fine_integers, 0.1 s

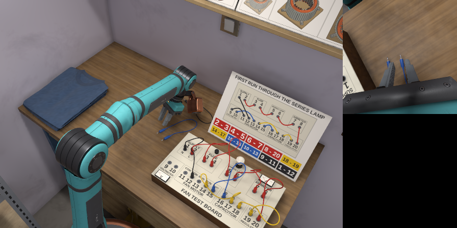R 552 -237 75, -29 37 -88, 79 61 -1, 26. Camera -350 -359 1153, 66 6 -75, 9 -100 -1
55222,-23702,7518,-11873,-24036,-2912,2600

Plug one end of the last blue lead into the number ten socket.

55411,-23709,5691,-11836,-23837,-3086,2600
